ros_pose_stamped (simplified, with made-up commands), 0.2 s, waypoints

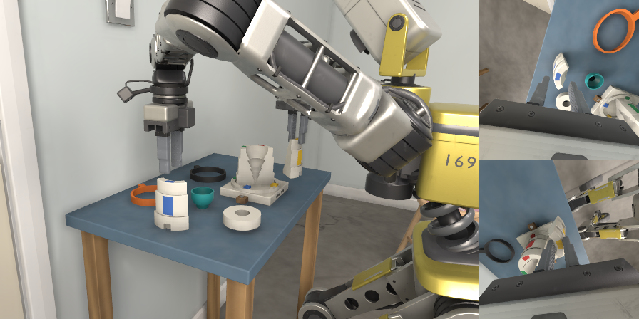R 267 -117 150, 0 -1 -100, -98 22 0, 18. L 434 205 136, 0 0 -100, 13 -99 0, 38. Base. Camera 45 754 333, 39 -88 -27, -91 -41 4
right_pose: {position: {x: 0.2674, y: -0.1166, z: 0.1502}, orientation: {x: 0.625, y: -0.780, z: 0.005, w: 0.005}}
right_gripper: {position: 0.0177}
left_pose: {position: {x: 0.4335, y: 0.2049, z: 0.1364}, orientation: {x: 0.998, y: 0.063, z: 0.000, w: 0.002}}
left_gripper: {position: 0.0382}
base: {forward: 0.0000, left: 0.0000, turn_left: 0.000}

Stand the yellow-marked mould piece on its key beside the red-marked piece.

right_pose: {position: {x: 0.2884, y: -0.0779, z: 0.1542}, orientation: {x: 0.669, y: -0.744, z: 0.000, w: 0.004}}
right_gripper: {position: 0.0000}
left_pose: {position: {x: 0.4337, y: 0.2047, z: 0.1366}, orientation: {x: 0.998, y: 0.063, z: 0.000, w: 0.003}}
base: {forward: -0.0002, left: 0.0000, turn_left: 0.000}
